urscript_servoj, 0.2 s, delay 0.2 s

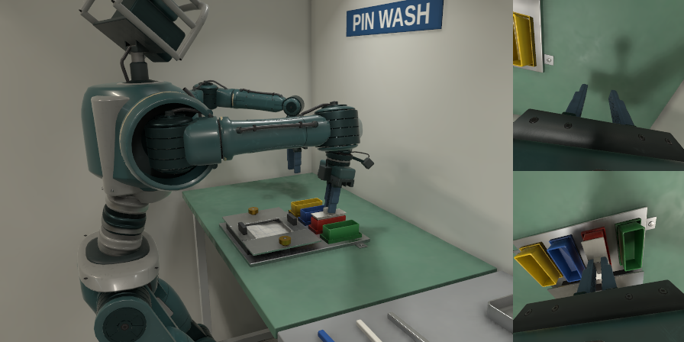R joints 92 13 -103 73 -76 84 58, 488 -41 70, -18 0 -98, -1 -100 0, 11. L joints 94 44 -100 83 93 -84 -142, 530 264 103, 0 1 -100, 2 100 1, 40. Torso joints 406. Base. Camera -78 -988 484, 34 90 -27, 93 -36 -4
servoj([1.5985, 0.2335, -1.8034, 1.2706, -1.3205, 1.4593, 1.0127]) # right
rq_move(230) # right
servoj([1.6464, 0.7756, -1.7481, 1.4561, 1.6314, -1.4617, -2.4854]) # left
rq_move(163) # left
set_torso([0.406])
set_base([0.000, 0.000, 0.0000])

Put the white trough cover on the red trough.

servoj([1.5873, 0.2491, -1.8046, 1.2903, -1.3305, 1.4332, 1.0146]) # right
rq_move(255) # right
